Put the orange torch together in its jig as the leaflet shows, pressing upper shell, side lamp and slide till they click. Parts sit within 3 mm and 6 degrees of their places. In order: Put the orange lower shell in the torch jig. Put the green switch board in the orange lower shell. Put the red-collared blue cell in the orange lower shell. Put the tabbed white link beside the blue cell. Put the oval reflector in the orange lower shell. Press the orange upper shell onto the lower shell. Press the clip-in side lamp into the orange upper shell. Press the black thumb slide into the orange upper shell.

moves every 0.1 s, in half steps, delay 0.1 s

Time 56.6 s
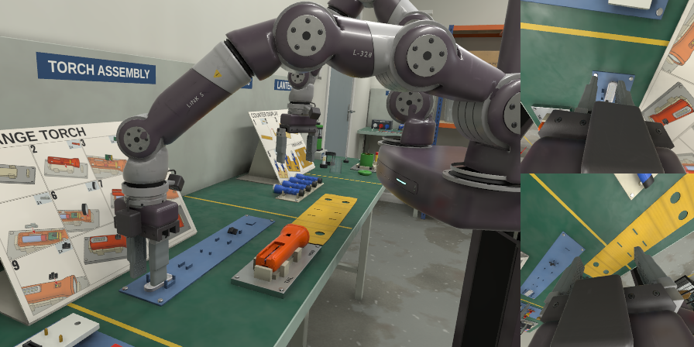C513 R529549516500600498583501556094e565436499 L458578392500600500413500550035e515483392

R546476601504464500500
R540488579503472498500
R529500555503480498500
R516504528502490499500
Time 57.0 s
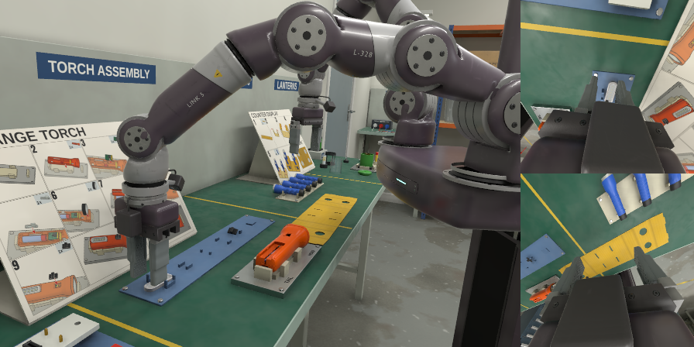C513 R537546534499600499568501573094e571435506 L458578392500600500413500550035e515483392

R508500509502496499500
R503498501 L502500499
hold
L501500502
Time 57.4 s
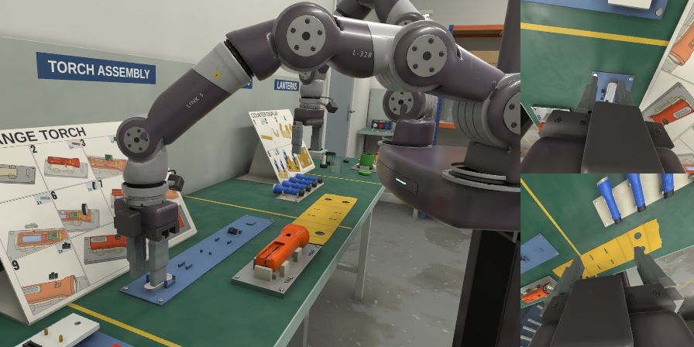C513 R538546537500600500566500575094e571435508 L458579392500600500413500550035e515483392

L494502513
L488510523499502503500
L490524519
L494532510
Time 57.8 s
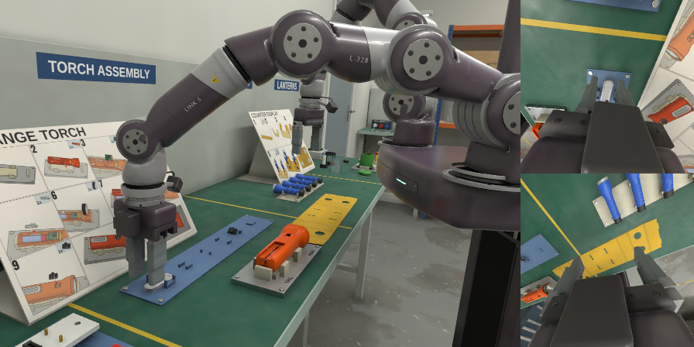C513 R538547537500600500566500575094e571435508 L456580395500600500414500551035e514485393

L499530503
L502522499
L502510499
hold
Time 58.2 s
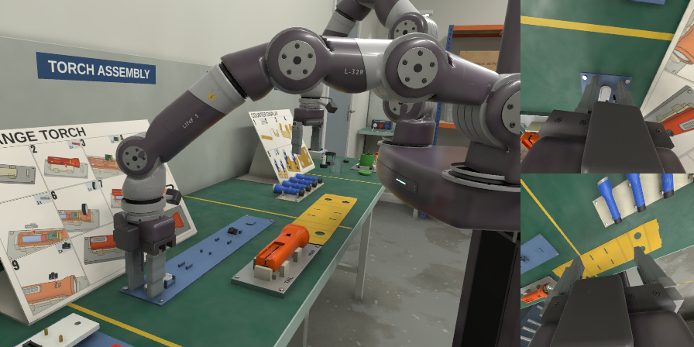C513 R538547537500600500566500575094e571435508 L455586396499600500414500551035e513491394

hold
L502498499500500500480
hold
hold
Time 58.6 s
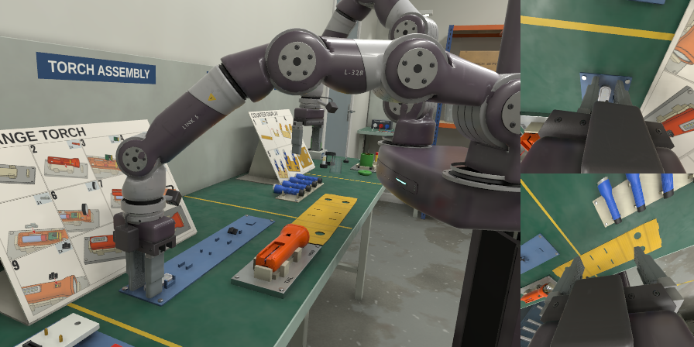C513 R538547537500600500566500575094e571435508 L455586396499600500414500551019e513491394

hold
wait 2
L510472501
L524448505
L556444514500498500500
